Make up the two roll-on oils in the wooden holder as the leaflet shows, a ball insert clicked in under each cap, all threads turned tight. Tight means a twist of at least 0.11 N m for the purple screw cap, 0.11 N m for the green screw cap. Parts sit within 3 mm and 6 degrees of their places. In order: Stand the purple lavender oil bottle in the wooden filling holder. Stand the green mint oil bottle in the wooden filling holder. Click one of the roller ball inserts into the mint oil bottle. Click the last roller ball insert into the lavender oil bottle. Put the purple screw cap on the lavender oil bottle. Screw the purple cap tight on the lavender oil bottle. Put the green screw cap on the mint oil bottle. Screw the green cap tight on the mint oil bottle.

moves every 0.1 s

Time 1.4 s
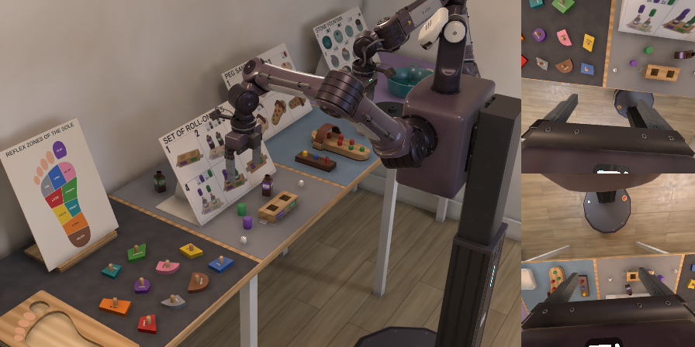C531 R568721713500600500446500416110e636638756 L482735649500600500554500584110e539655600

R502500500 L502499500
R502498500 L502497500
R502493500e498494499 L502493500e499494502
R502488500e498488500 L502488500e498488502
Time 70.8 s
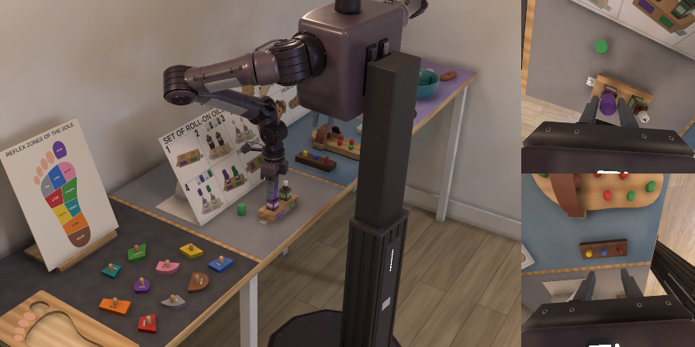C531 R546767781485597479582500443046e619664811 L503783696500600500527500596035e440680670

L500499498500466500500e501505492
L500499499500456500500
L500500498500452500500
L500500499501451501500
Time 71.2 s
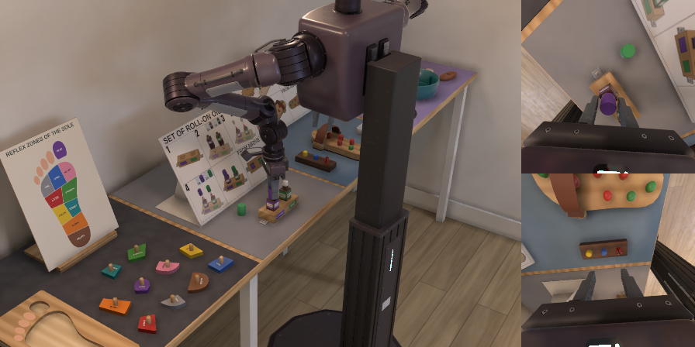C531 R546767781485597479582500443046e619663811 L503783696500600500465500594035e441684665

L500500499500451501500
L501500499500452500500
L500500499501451500500
L500499499501451500500
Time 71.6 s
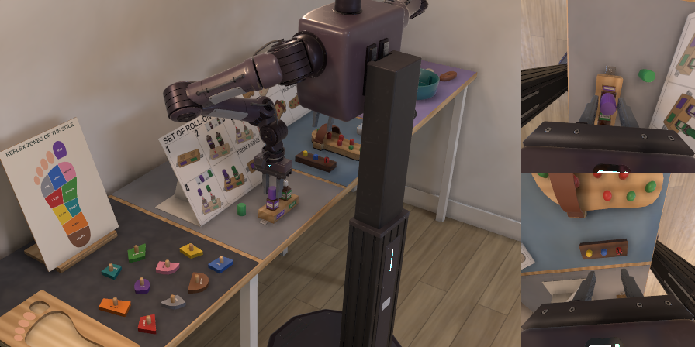C531 R546767781485597479582500443046e619663811 L503783696500600500411500545035e442688659

L501499499500452500500e502506493
L500500499500452500500
L500500499500451500500
L500500499500451501500
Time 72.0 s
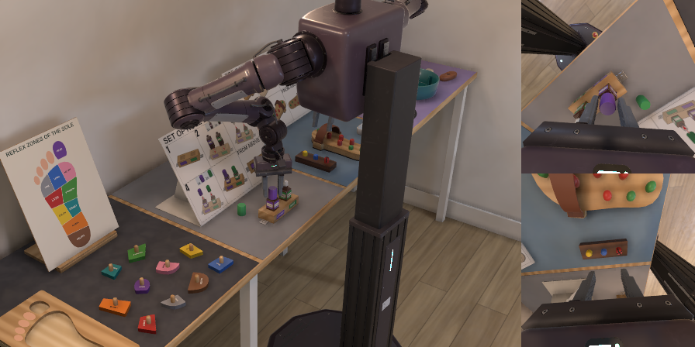C531 R546767781485597479582500443046e619664811 L502783696500600500404500472035e444692655

L501500498500451501500
L501500499500451500500
L501500499500452500500e502505493
L500500499500452500500
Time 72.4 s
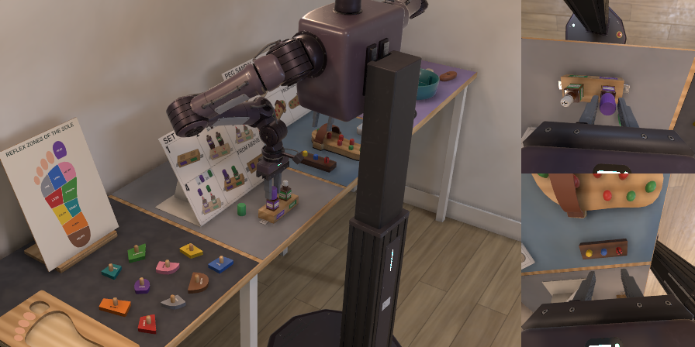C531 R546767781485597479582500443046e619664811 L503783696500600500449500414035e446695652

L500499499500451500500
L501499499500451500500
L501500499500451501500
L500500498500453501500
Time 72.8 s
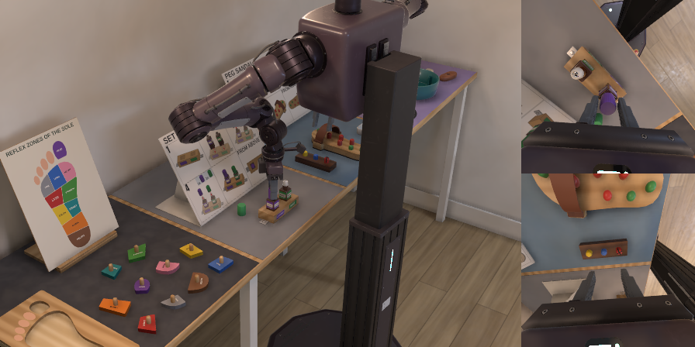C531 R546767781485597479582500443046e619664811 L503783696500600500522499402035e448698648

L500500499500462500500e502502496
L500500499500473500500
L500500499500485500500
hold
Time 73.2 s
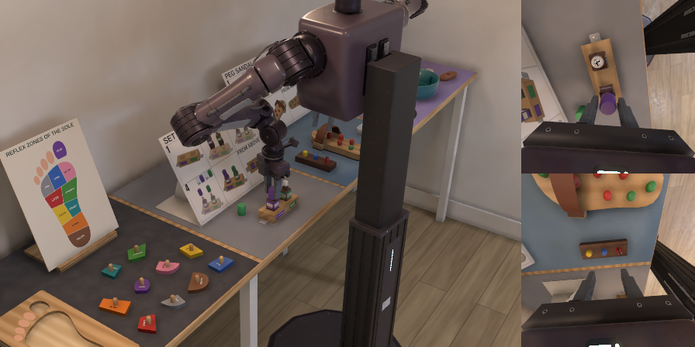C531 R546767781485597479582500443046e619663811 L503783696500600500561499421035e449699647

hold
L501499499501500500495
hold
hold
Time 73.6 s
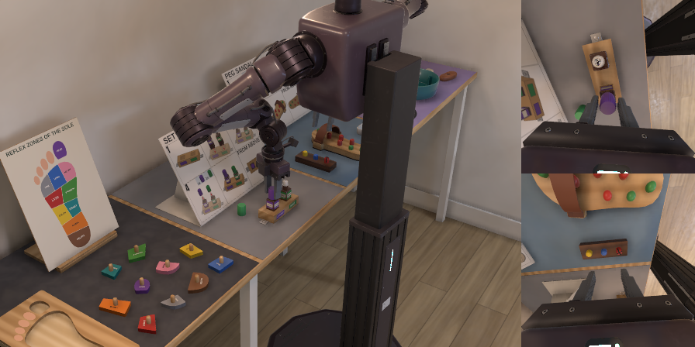C531 R546767781485597479582500443046e619663811 L503783696500600500562500421035e449699646

hold
L500500499500500500495
hold
L500500499500500500495
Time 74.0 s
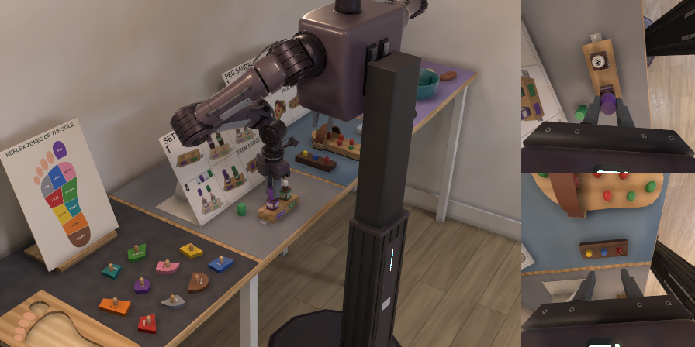C531 R546767781485597479582500443046e619663811 L503783696500600500562500421026e449699646

hold
L501500499500502500495
L501501499500511500500
L500501499500522500500
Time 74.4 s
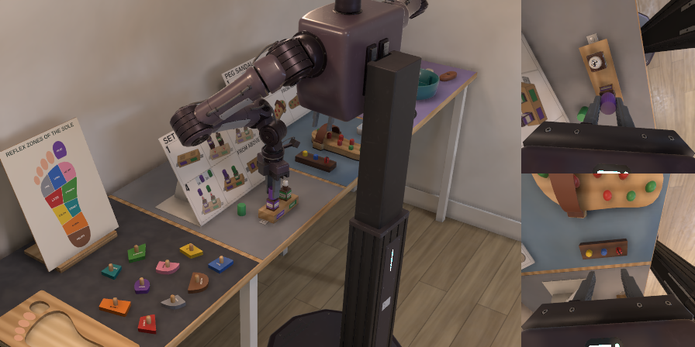C531 R546767781485597479582500443046e619663811 L503783696501600500552500414026e449699646

L500501499500534500500
L501501498500544500500
L501501498500549500500e494493510
L501501498500550500500
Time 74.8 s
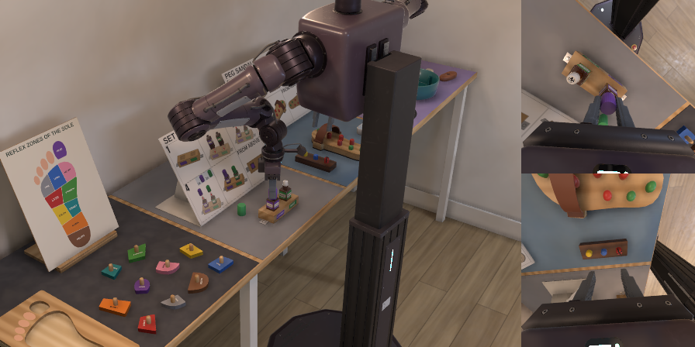C531 R546767781485597479582500443046e619664811 L502783696500600500488500401026e447697649

L501501498500550500500
L501501498500549500500
L501501498500549500500
L501501498500550500500
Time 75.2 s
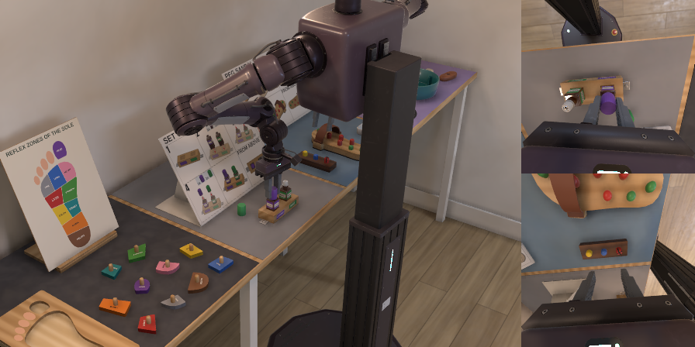C531 R546767781485597479582500443046e619664811 L503783697500600500423500436026e445694653

L500501498500550499500e495490509
L500501498500549499500
L500501497500549500500
L500501497500549500500
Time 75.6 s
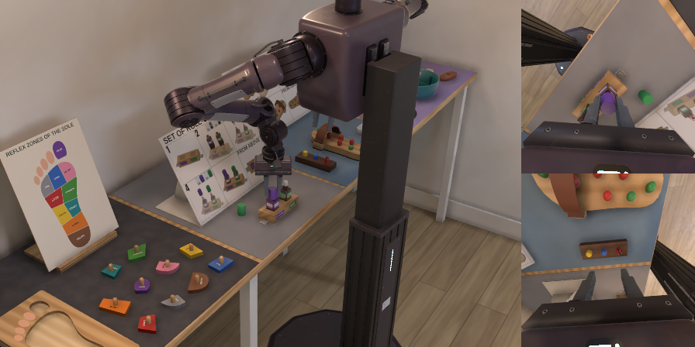C531 R546767781485597479582500443046e619664811 L503783697500600500400500506026e443691657

L500501497500549500500
L500501498499549500500e496490514
L500501498499549500500
L500501498500549500500
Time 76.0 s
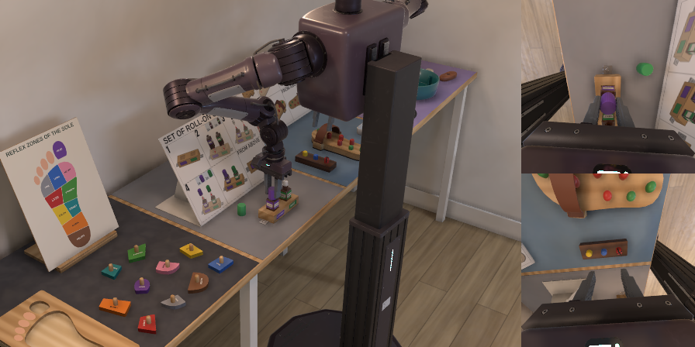C531 R546767781485597479582500443046e619663811 L503783697500600500431500572026e441687662

L500501497500549500500
L500501497499549500500
L500501498500550500500
L500501498500548500500e498487516
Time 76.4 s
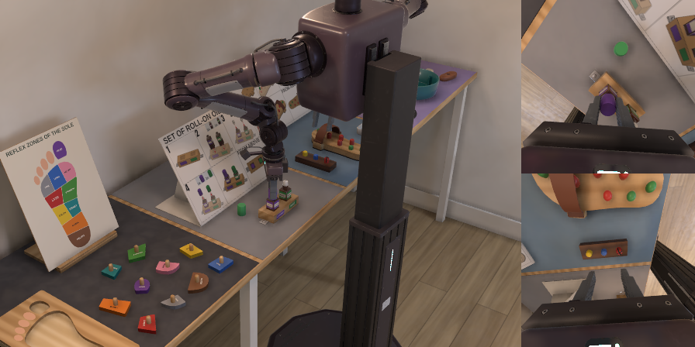C531 R546767781485597479582500443046e619663811 L502783696500600500489500599027e440683667

L501500498500539500500
L501500498500529500500
L501500498500516500500
L501500498500506500500
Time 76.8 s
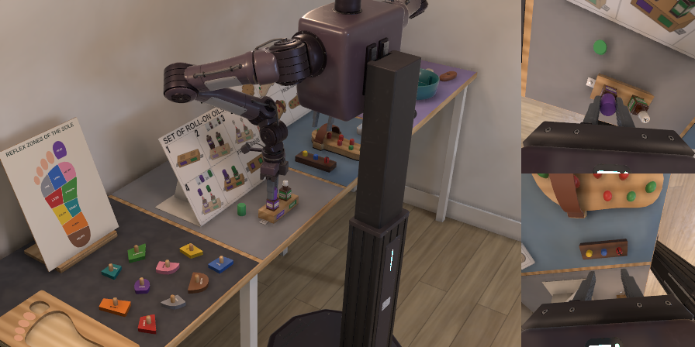C531 R546767781485597479582500443046e619663811 L502784697500600500532500595026e440679672

hold
hold
L501500498500501500516
hold
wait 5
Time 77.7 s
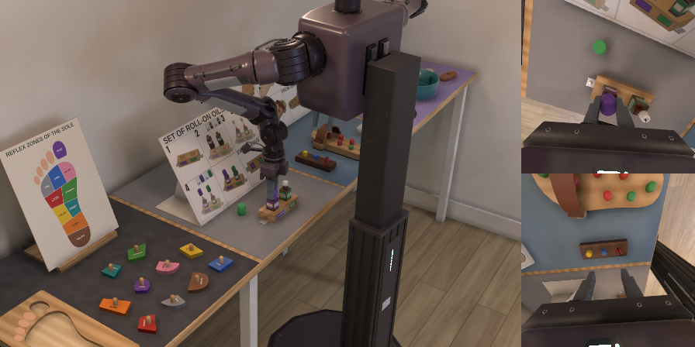C531 R546767781485597479582500443046e619663811 L503784696499600500533500594026e440679672

hold
L500500499500500500500
hold
L500498500
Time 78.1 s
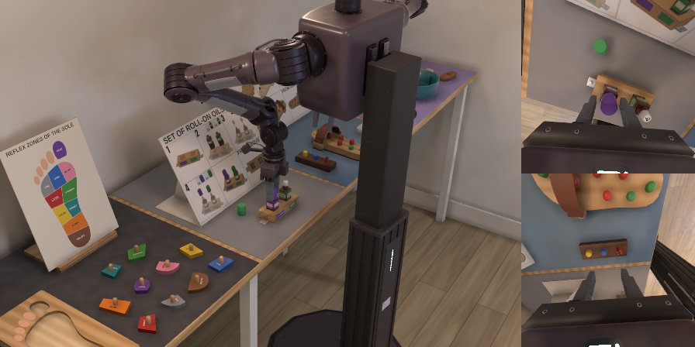C531 R546767781485597479582500443046e619663811 L503784696500600500533500594042e440679672

L500496500
L500490499500499500500
L499481499500496500500
L496477500500488500500
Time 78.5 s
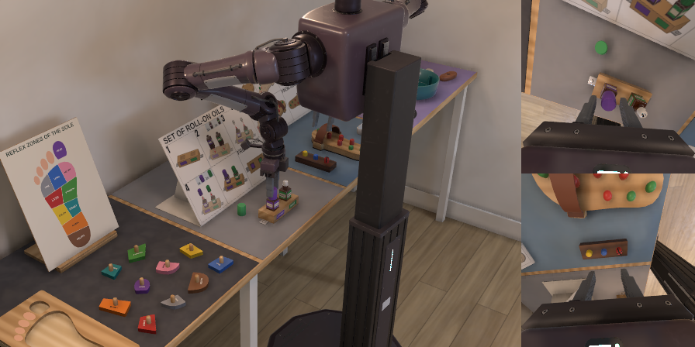C531 R546767781485597479582500443046e619663811 L502779696500600500531500595042e439677672

L491478503500477500500
L484483507500468500500
L477489509500462500500
L471496508500460500500
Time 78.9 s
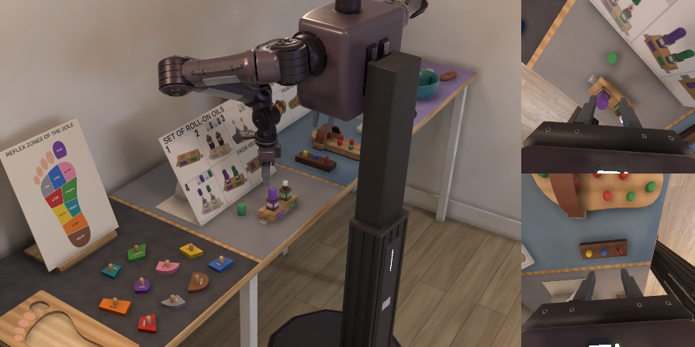C531 R546767781485597479582500443046e619663811 L497772699500600500493500600042e437672664

L467504506500460500500
L470511502500460500500
L477516498500460501500
L484517496500461501500
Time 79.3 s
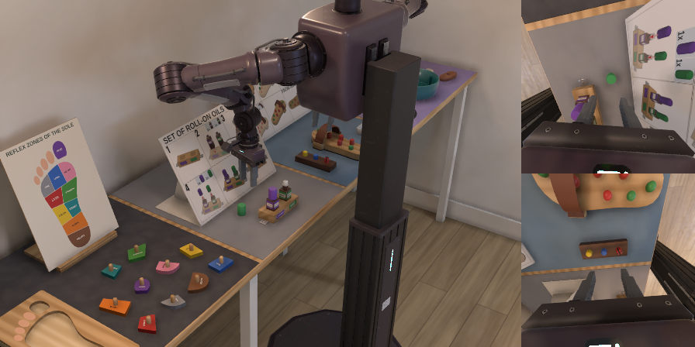C531 R546767781485597479582500443046e619663811 L482776701500600499430501572042e438672653

L490517495501462500500e503507488
L494517495501465500500
L496517496500470501500
L498516497500476501500
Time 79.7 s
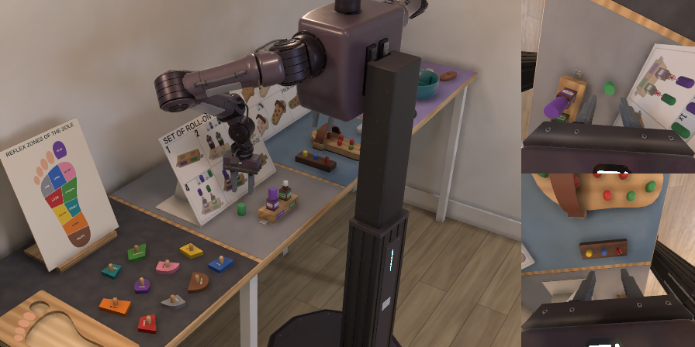C531 R546767781485597479582500443046e619663811 L479782699500600500405500531042e439676649

L499516498500483500500
L499513498500490500500
L500507499501496500500
L501502499501499500500
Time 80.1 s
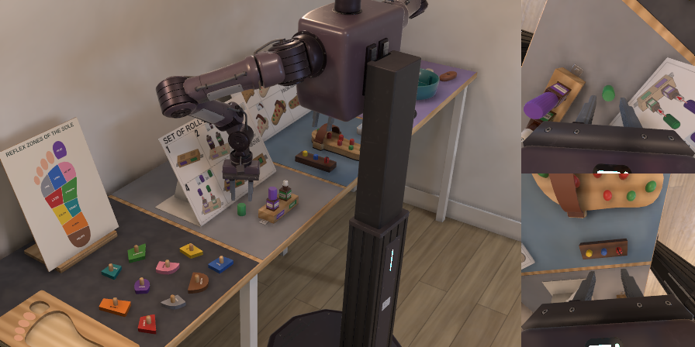C531 R546767781485597479582500443046e619663811 L478789699500600499400500508042e440679648

hold
hold
L500500500
hold
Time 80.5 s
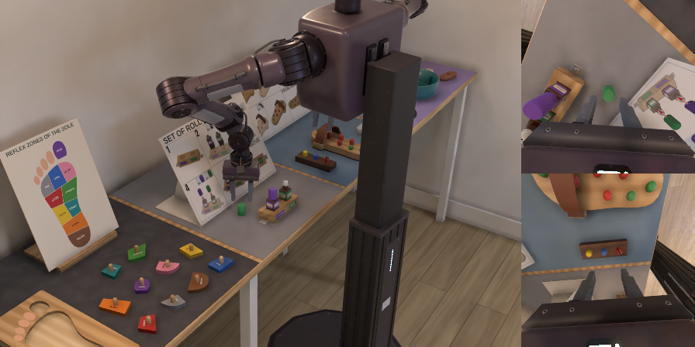C531 R546767781485597479582500443046e619663811 L478789699500600500400500508042e440679648

L501501499
L501503499
L500508499
L499515498
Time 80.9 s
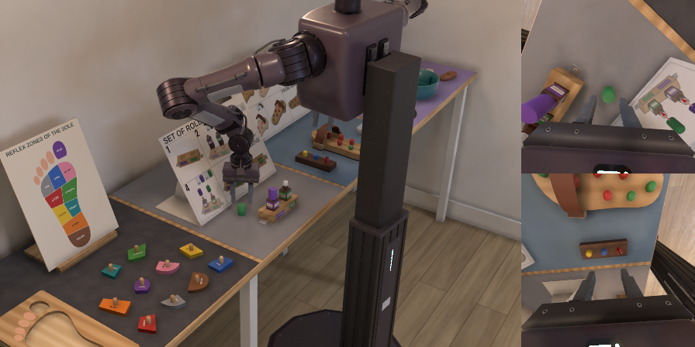C531 R546767781485597479582500443046e619663811 L478792699500600500400500508042e440680649

L499520498
L500520499500501500500
L500514499
L500507499
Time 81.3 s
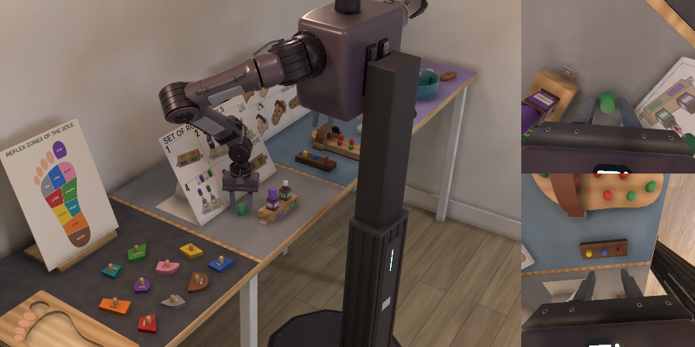C531 R546767781485597479582500443046e619663811 L478800699500600500400500509042e441684651

L501503499
hold
hold
L500499499500500500495
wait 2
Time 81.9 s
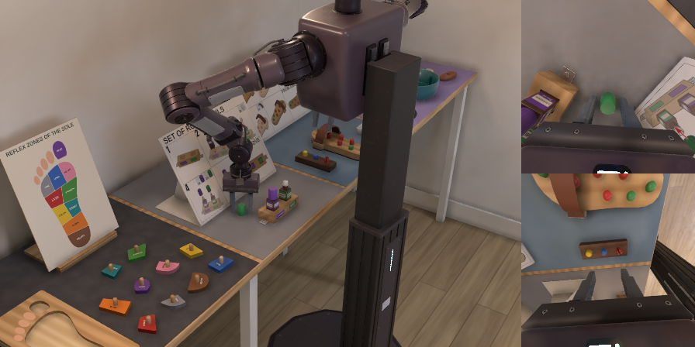C531 R546767781485597479582500443046e619663811 L478800699500600500400500509042e441685651

hold
L500500499500500500495
hold
L500500499500500500495
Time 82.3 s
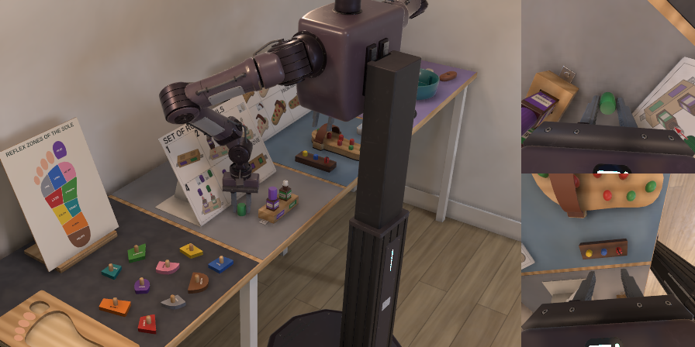C531 R546767781485597479582500443046e619663811 L478800699500600500400500509032e441685651

hold
L501499499501500500495
hold
L500500499500500500495
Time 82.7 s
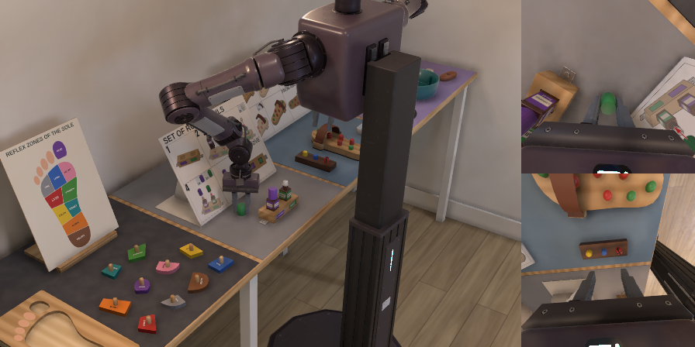C531 R546767781485597479582500443046e619663811 L478800699500600500400500509026e441684650

hold
hold
L501497499500500501504
L501492499500499501500
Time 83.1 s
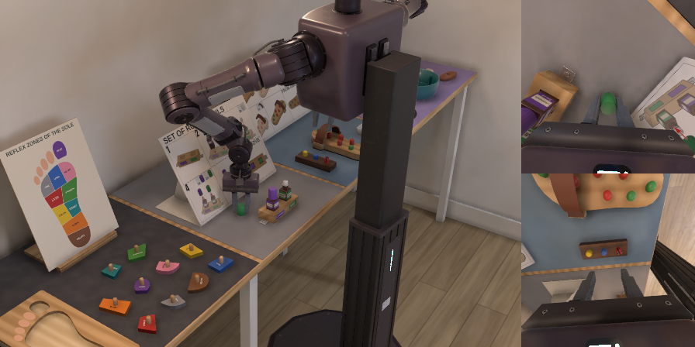C531 R546767781485597479582500443046e619663811 L478800699500600500400500509026e441684651

L499480498500495500500
L498468496499491500500
L494456494497486500500e495478489
L489449492495480499500e495473490
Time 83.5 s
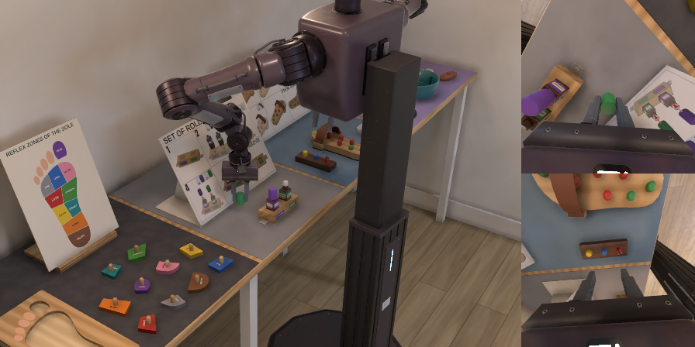C531 R546767781485597479582500443046e619663811 L477789698500600499400500498026e440678646

L487450494493471499500
L490455498491464498500
L496464505491460497500e495481511
L503473512493458496500e495480516
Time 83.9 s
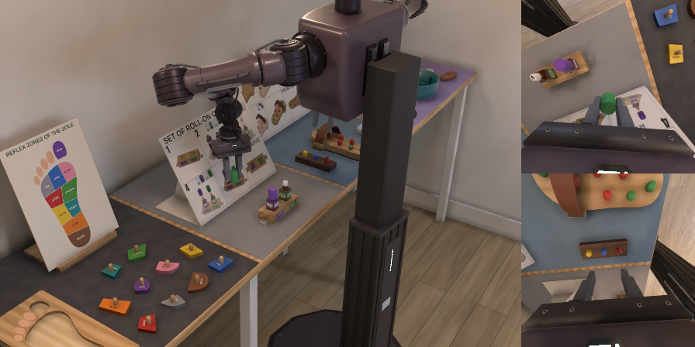C531 R546767781485597479582500443046e619663811 L472767697507599489416500446026e438668645

L513478516496458496500e497484514
L523482518498459498500e498493512
L535487518500463501500e498503516
L546492515501469503500e498509526
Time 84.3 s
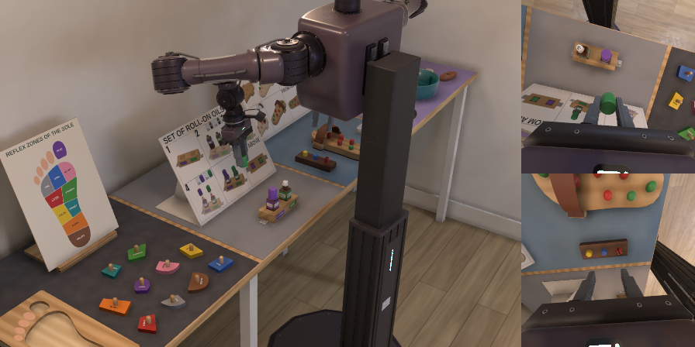C531 R546767781485597479582500443046e619663811 L482759705516598493462499407026e437665651

L552499512502477506500e500512545
L553505510503485508500e505507566
L547509507503491508500e513505573
L539512504501494508500e519504572
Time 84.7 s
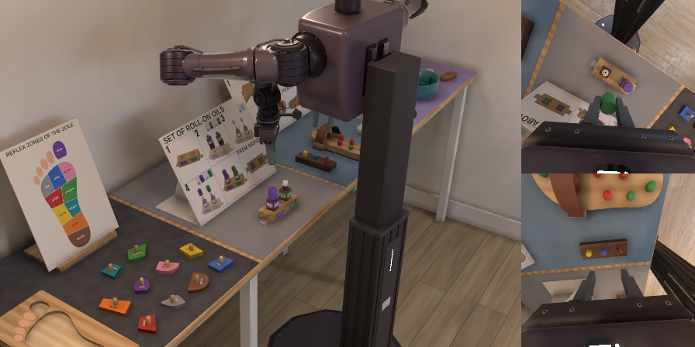C531 R546767781485597479582500443046e619664811 L504760710506600499487500401026e439669677

L528514500501495505500e521507552
L517514499501497503500
L508511497500498501500
L502506497
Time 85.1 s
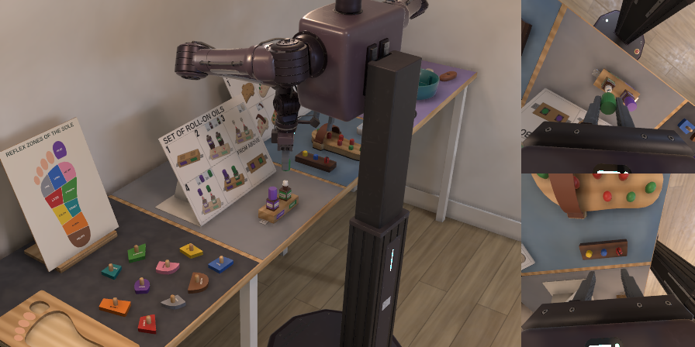C531 R546767781485597479582500443046e619664811 L513766711500600499492499400026e446673694

hold
hold
hold
hold
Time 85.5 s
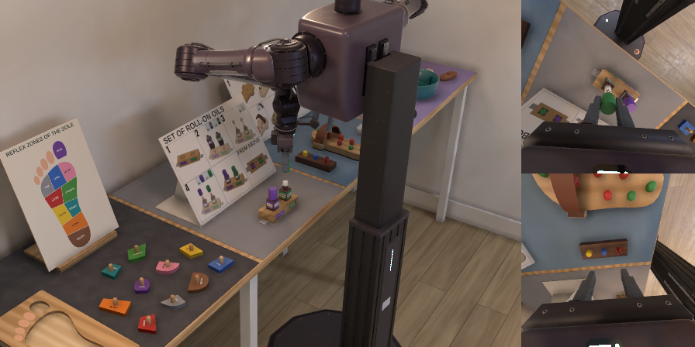C531 R546767781485597479582500443046e619664811 L513767711501600499492499400026e446673693

hold
hold
L500500498
hold
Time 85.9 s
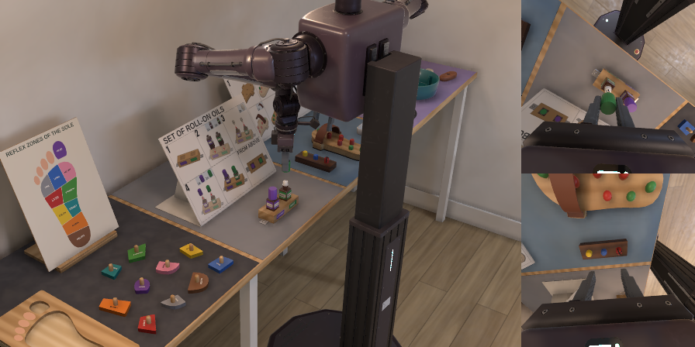C531 R546767781485597479582500443046e619664811 L513767711501600499492499400026e446673693

hold
L501506499501500501500
L501512499
L500516498
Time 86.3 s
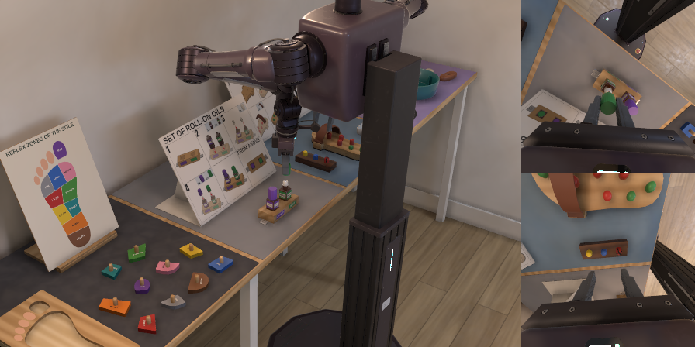C531 R546767781485597479582500443046e619664811 L513771711500600500492500400026e446675694

L499518498
L500518498
L500517498
L500515499
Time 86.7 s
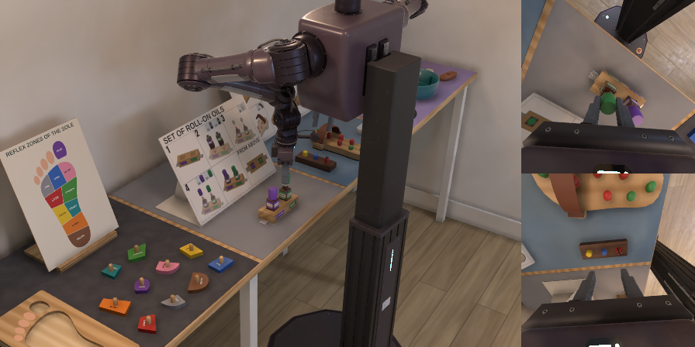C531 R546767781485597479582500443046e619664811 L513779711500600500492500400026e447680693

L500512499
L500509498
L500506498
L501503499
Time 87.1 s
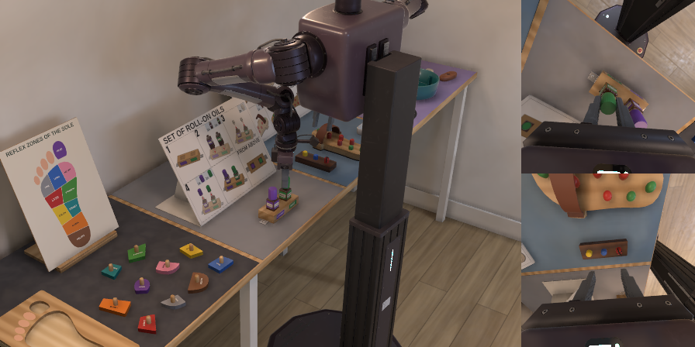C531 R546767781485597479582500443046e619664811 L513782711500600500492500400026e447682692

L501503499500501500500
L501503499500510500500e501496505
L501503498500522500500
L501503498500536500500
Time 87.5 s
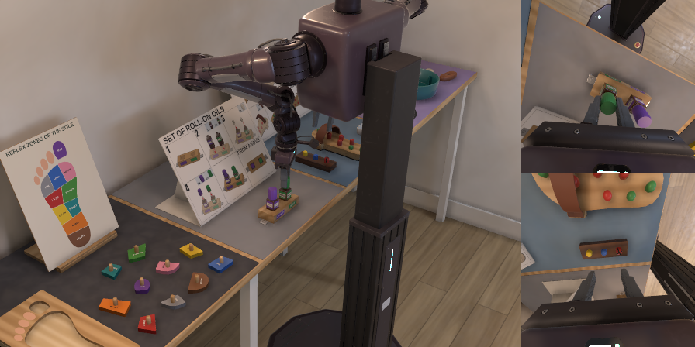C531 R546767781485597479582500443046e619663811 L513782711500600500469500405026e448680694

L501503498500548500500
L501503498500553500500e505484516
L500503498500554500500e504489511
L500503497500554500500e502496504
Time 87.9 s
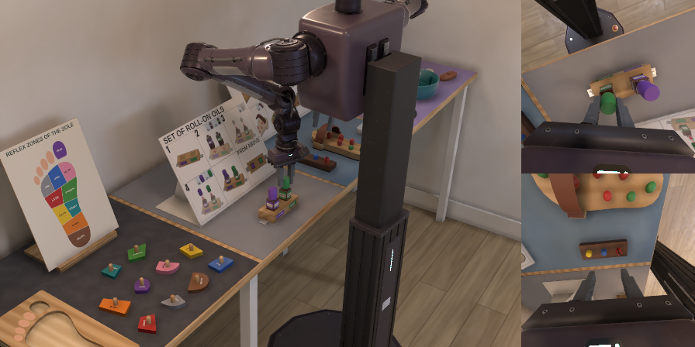C531 R546767781485597479582500443046e619664811 L513782711500600500415500447026e450675699

L500503497500554500500e499502498
L500503497500554500500e499501499
L500503497500554500500e499501499
L499503497500554500500e498502497
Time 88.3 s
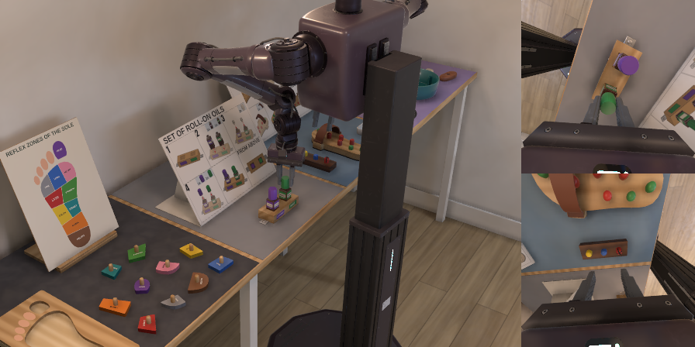C531 R546767781485597479582500443046e619663812 L513782711500600501407500536026e450675700

L499503497500554500500e499500499
L499503497500554500500e499502498
L499503497499554500500e501499502
L499503497499554500500e502500502
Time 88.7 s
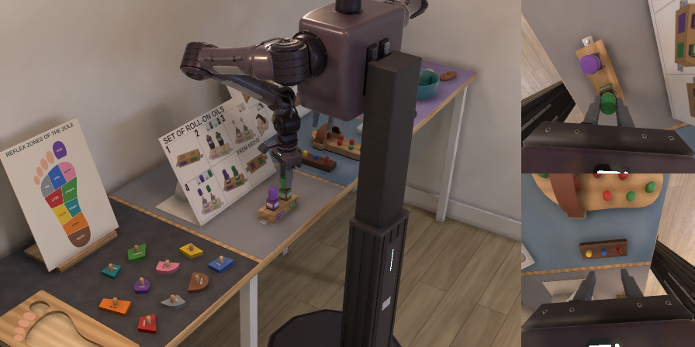C531 R546767781485597479582500443046e619663811 L513782711500600500463500593026e450674700

L499503497500554500500e500500500
L498503497500554500500e500501499
L498503498499552500500
L498503498499542500500
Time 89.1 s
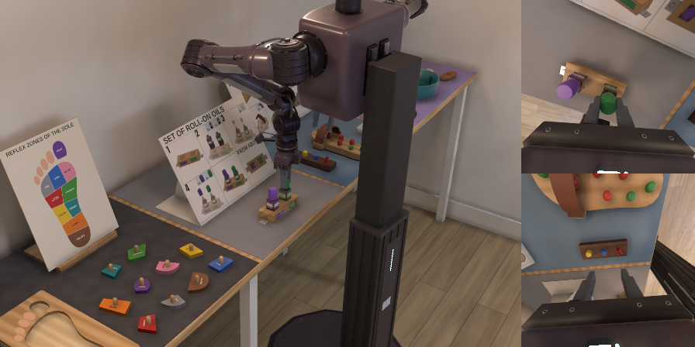C531 R546767781485597479582500443046e619664811 L513782711501600500539500592026e450673701

L498503498500529500500
L499503498500515501500
hold
L498503498500501500500
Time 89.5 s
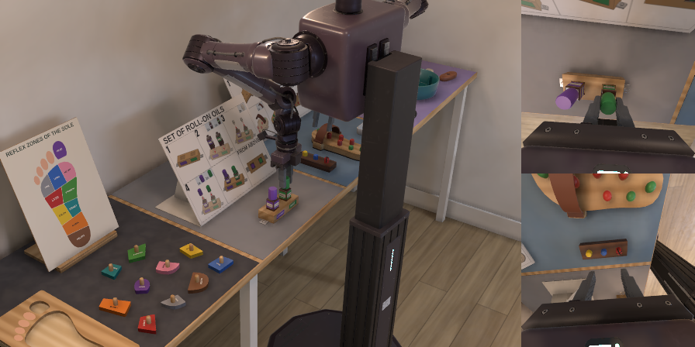C531 R546767781485597479582500443046e619664811 L513782711500600500556500583026e452670704

hold
hold
L499503498500500501510
L499503498500500501509
